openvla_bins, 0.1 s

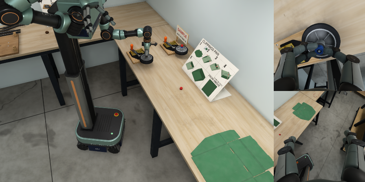R -153 -284 929, 46 87 17, -57 44 -70, 126, tips 0 -75 146, 12 74 147, -12 74 147. L 83 -306 1813, 1 64 77, -7 77 -63, 12, tips 0 17 129, 12 -12 131, -12 -13 131. Base. Camera 2032, 0 -70 -71

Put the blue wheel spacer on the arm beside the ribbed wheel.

128 128 128 128 128 128 255 128 128 128 128 128 128 128 128 128 128 129 128 128 128 128 0 128 128 128 128 128 128 128 128 128 128 128 128
